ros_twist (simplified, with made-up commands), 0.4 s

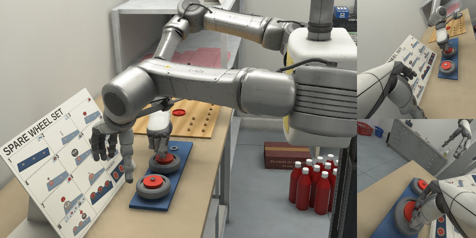R 491 95 66, 0 0 -100, -2 100 0, 1, tips 18 38 123, 19 63 124, 7 48 68, -11 45 60. L 501 443 231, 0 0 -100, -71 70 0, 104, tips 9 10 133, 25 -112 135, 6 -113 135, -11 -113 131. Base. Camera 186 1227 708, 20 -89 -41, -98 -20 -4

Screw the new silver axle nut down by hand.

right_twist: {linear: {x: 0.003, y: -0.007, z: 0.042}, angular: {x: 0.00, y: 0.00, z: 0.75}}
right_gripper: {position: 0.009}
right_thumb: {thumb_x: -0.003, thumb_y: -0.016, thumb_z: 0.000}
right_index: {index_x: -0.002, index_y: 0.016, index_z: 0.000}
right_middle: {middle_x: 0.000, middle_y: -0.001, middle_z: 0.011}
right_ring: {ring_x: 0.000, ring_y: -0.001, ring_z: 0.010}
left_twist: {linear: {x: 0.000, y: 0.000, z: 0.000}, angular: {x: 0.00, y: 0.00, z: 0.00}}
left_gripper: {position: 0.104}
left_thumb: {thumb_x: 0.000, thumb_y: 0.000, thumb_z: 0.000}
left_index: {index_x: 0.000, index_y: 0.000, index_z: 0.000}
left_middle: {middle_x: 0.000, middle_y: 0.000, middle_z: 0.000}
left_ring: {ring_x: 0.000, ring_y: 0.000, ring_z: 0.000}
cmd_vel: {linear: {x: 0.000, y: 0.000}, angular: {z: 0.000}}
